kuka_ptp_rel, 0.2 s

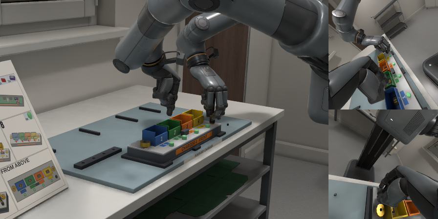R joints 96 58 -96 106 140 -73 -99, 437 -86 75, -1 0 -100, -87 50 1, 16, tips 17 30 124, 25 63 125, 6 63 125, -13 41 66. L joints 110 78 -127 110 -28 39 103, 477 119 121, 0 0 -100, -9 100 0, 0, tips 24 -44 81, 23 -47 124, 6 -44 75, -13 -40 67. Torso joints 516. Base. Camera -139 1297 476, 45 -85 -26, -88 -48 4

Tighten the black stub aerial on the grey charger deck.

R: PTP_REL {A1 -0.11, A2 -0.17, A3 -0.02, A4 -0.13, A5 -0.09, A6 0.06, A7 -0.01}
R: GRIP(6.5)
R: SET_thumb({thumb_x 0.0, thumb_y 2.7, thumb_z 0.0})
R: SET_index({index_x -0.3, index_y -2.6, index_z 0.1})
R: SET_middle({middle_x 0.0, middle_y -2.7, middle_z 0.1})
L: PTP_REL {A1 -0.06, A2 0.01, A3 0.02, A4 -0.05, A5 0.04, A6 0.03, A7 -0.08}
